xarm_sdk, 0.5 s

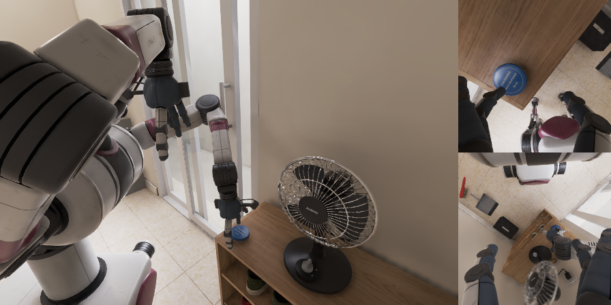R 466 -26 464, 1 1 -100, -2 100 1, 126, tips 0 -73 145, 23 103 129, 0 71 147, -23 103 129. L 601 81 75, 9 -1 -100, -25 -97 -1, 98, tips 0 58 145, 23 -103 129, 0 -57 147, -23 -101 131. Camera 623 -503 629, -4 92 -39, 100 2 -5
right.set_servo_cartesian([465.9, -26.5, 464.0, 179.3, 0.7, -178.9])
right.set_gripper_position(850)
right.move_thumb(0.0, -73.1, 145.3)
right.move_index(23.0, 102.8, 129.0)
right.move_middle(0.0, 70.8, 147.0)
right.move_ring(-23.0, 102.8, 129.0)
left.set_servo_cartesian([601.5, 80.9, 75.0, -179.5, -5.1, -14.7])
left.set_gripper_position(658)
left.move_thumb(0.0, 58.5, 144.7)
left.move_index(23.0, -102.9, 128.7)
left.move_middle(0.0, -56.8, 146.8)
left.move_ring(-23.0, -100.8, 130.8)

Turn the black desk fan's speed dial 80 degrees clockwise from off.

right.set_servo_cartesian([541.8, -46.2, 391.8, 174.0, 10.1, -164.3])
right.set_gripper_position(596)
right.move_thumb(0.0, -56.4, 145.2)
right.move_index(23.0, 102.8, 129.2)
right.move_middle(0.0, 47.7, 146.7)
right.move_ring(-23.0, 102.8, 129.2)
left.set_servo_cartesian([563.0, 158.2, 92.1, -179.3, -9.6, -14.8])
left.set_gripper_position(663)
left.move_thumb(0.0, 59.5, 144.5)
left.move_index(23.0, -103.0, 128.6)
left.move_middle(0.0, -57.2, 146.7)
left.move_ring(-23.0, -103.2, 128.5)
